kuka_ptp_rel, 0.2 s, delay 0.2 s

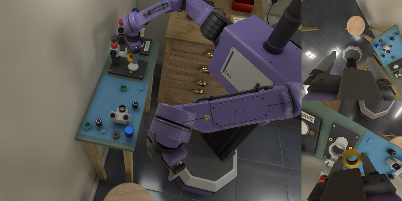R joints 120 112 59 123 -63 -114 -122, 336 -471 152, 0 1 -100, 12 99 1, 57. L joints 144 -1 24 63 18 -101 53, 575 113 405, 0 0 -100, 0 -100 0, 94. Torso joints 786. Camera 749 259 1012, -34 -44 -83, -84 53 6

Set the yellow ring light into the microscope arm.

R: PTP_REL {A1 0.11, A2 0.96, A3 -0.48, A4 -0.66, A5 -1.29, A6 0.68, A7 -0.93}
R: GRIP(46.6)
